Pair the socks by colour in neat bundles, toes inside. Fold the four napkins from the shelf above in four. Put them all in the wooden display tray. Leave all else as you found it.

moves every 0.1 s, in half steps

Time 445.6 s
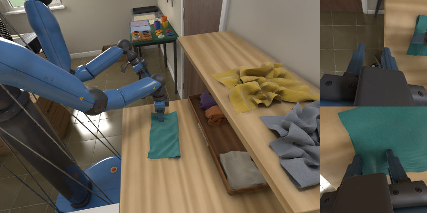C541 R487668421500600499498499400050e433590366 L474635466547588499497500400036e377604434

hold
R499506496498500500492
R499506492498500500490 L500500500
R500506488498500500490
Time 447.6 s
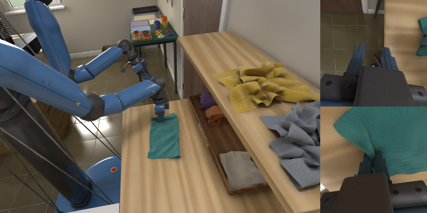C541 R487668416500600499498499400005e431593361 L474635466547588499497500400036e376604434

hold
hold
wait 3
R499488494506500501500
R497470490514500500500
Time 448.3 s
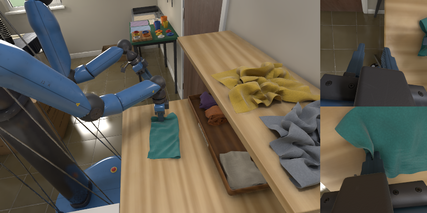C541 R487667415500600501499501400003e430594360 L474635466547588499497500400036e376604434

R500460486518500501500
R499458482518500501500
R498460475518500499500
R498464469518500499500
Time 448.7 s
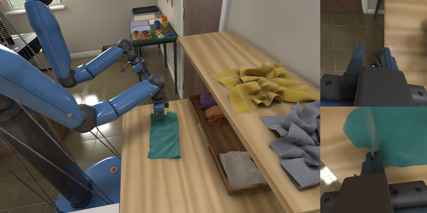C541 R486658411501599515499515401003e424598351 L474635466547588499497500400036e376604434

R501468466518500501500
R501472466516500500500
R499484478510500499500
R499496492
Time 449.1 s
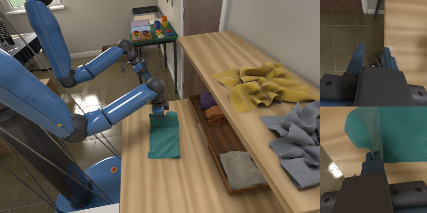C541 R486652405501596527499527404003e420601344 L474635466547588499497500400036e376604434

hold
L500500502
hold
hold
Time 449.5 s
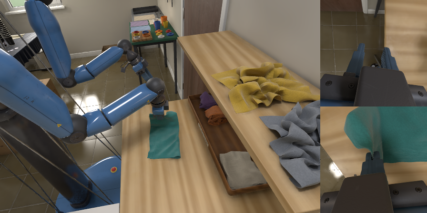C541 R486652405501596527499527404003e420601344 L474635467547588499497500400036e377604434

R499492480508500501500
R500482460516500500500
R499484449518500501500
R499488449518500501500
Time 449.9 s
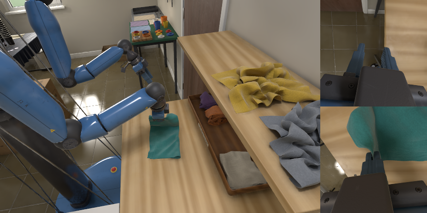C541 R486649397500593536498536407003e416602339 L474635466547588499497500400036e377604434

R501494450518500499500
R501498452518500499500
R499504451518500501500
R499510453518500501500
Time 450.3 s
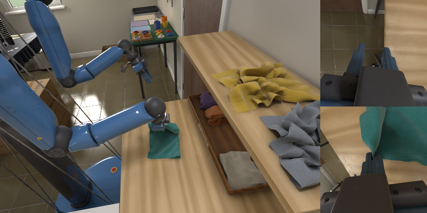C541 R487648388501588547499547412003e410603334 L474635466547588499497500400036e377604434

R500516458518502501500
R500520460518502499500
R499524464516500498500
R501528468516500500500
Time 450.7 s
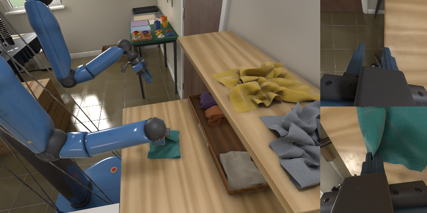C541 R486653377501580561499561420003e406604332 L474635466547588499497500400036e377604434

R500532474518500501500
R501534480518500499500
R500536486518500499500
R499536492516500500500
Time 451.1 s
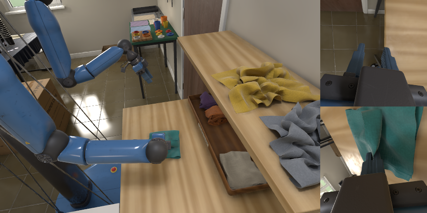C541 R486660373501571570499570429003e407604331 L474635466547588499497500400036e377604434

R501522496510500499500
hold
hold
hold
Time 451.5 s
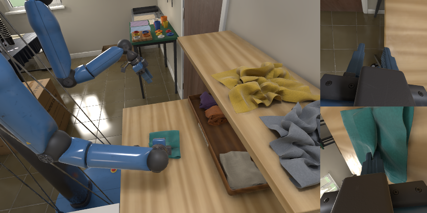C541 R487664372502567575499575434003e408604331 L474635466547588499497500400036e377604434

R498498502498500500506
R499498504500500500511
R499498504
R500496502
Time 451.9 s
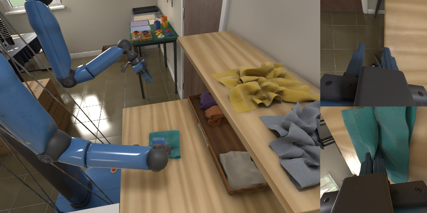C541 R486663372502567575499575433006e408604331 L474635466547588499497500400036e377604434

hold
R500496498
R499486490
R499476480500500500504
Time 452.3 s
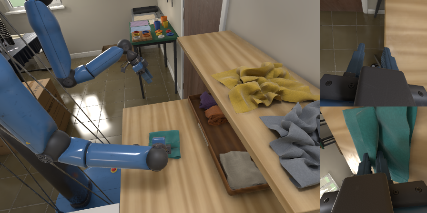C541 R486662371502567575499575433014e408604331 L474635466547588499497500400036e377604434

R500472474
R499472476498500502506
R501478494486500502500
R504484513474500500505
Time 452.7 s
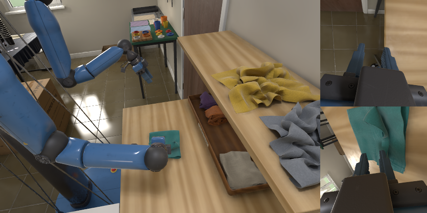C541 R486656367501570571498571430024e407604330 L474635466547588499497500400036e377604434

R505486519470500500500
R505486519467500501505
R505484519467500501500
R505486521470502500500
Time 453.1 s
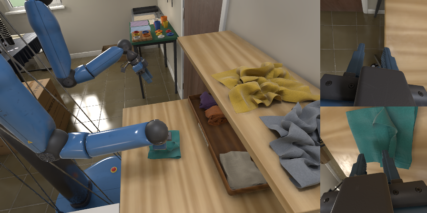C541 R488653372501585552498552415034e408604332 L474635467547588499497500400036e377604434

R506500527470500500500
R504512531467500501504
R503516533465500501500
R505518535465500501500
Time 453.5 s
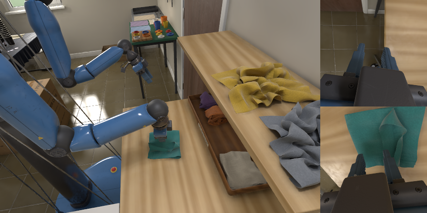C541 R489655378501596529497529404038e412603335 L474635466547588499497500400036e377604434

R505516535467500501500
R505516533467500501504
R505516533467500501500
R503512533470500500500
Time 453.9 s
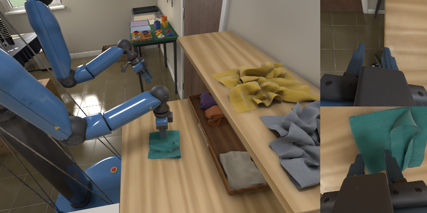C541 R490658386500600503497503400042e421601344 L474635466547588499497500400036e377604434

R501506520480500499500
hold
hold
hold
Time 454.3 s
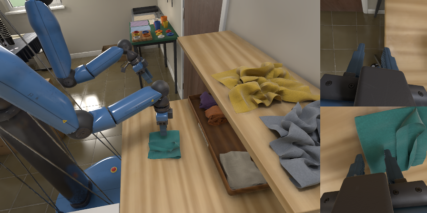C541 R490659389500600494497494400042e424599347 L474635467547588499497500400036e377604434

hold
R502512502
R501524504
R501528504
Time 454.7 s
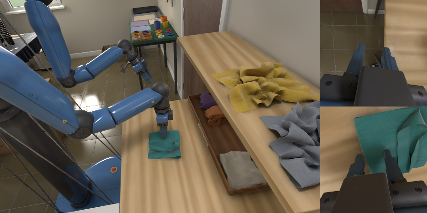C541 R490661389500600495497495400042e424599347 L474635466547588499497500400036e377604434

R502526502
R500520500
R500516500
R500512500
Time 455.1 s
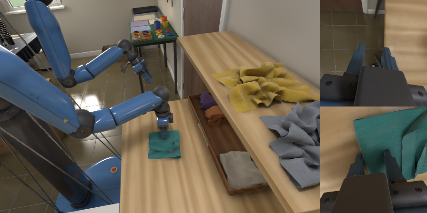C541 R491667389500600495497495400042e425599348 L474635466547588499497500400036e377604434

R500506500500500500493
R501502496
R499502492500500500486
R499502490
